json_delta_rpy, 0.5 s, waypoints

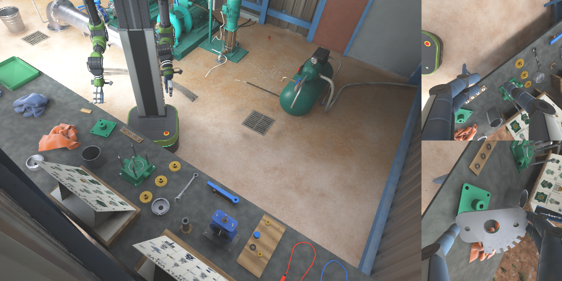R 469 -208 983, 70 -5 -72, 72 8 69, 113, tips 0 -64 146, 12 65 147, -12 66 147. L 540 238 1104, 34 0 -94, 92 20 33, 39, tips 0 29 145, 12 -28 146, -12 -28 147. Base. Camera 1771 338 2207, -61 8 -79, 8 100 3

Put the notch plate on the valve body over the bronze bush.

{"right": {"position": {"x": 51.6, "y": 78.5, "z": 46.7}, "rotation": {"roll": 21.3, "pitch": 4.6, "yaw": -29.8}, "grip": 0.78, "thumb": {"thumb_x": 0.0, "thumb_y": 30.6, "thumb_z": 2.0}, "index": {"index_x": 0.0, "index_y": -25.7, "index_z": 2.7}, "middle": {"middle_x": 0.0, "middle_y": -24.7, "middle_z": 2.8}}, "left": {"position": {"x": 0.0, "y": 0.2, "z": -0.1}, "thumb": {"thumb_x": 0.0, "thumb_y": 0.2, "thumb_z": 0.0}, "index": {"index_x": 0.0, "index_y": -0.1, "index_z": -0.1}, "middle": {"middle_x": 0.0, "middle_y": -0.8, "middle_z": -0.1}}, "base": {"forward": 0.0, "left": 0.1, "turn_left": 0.0}}
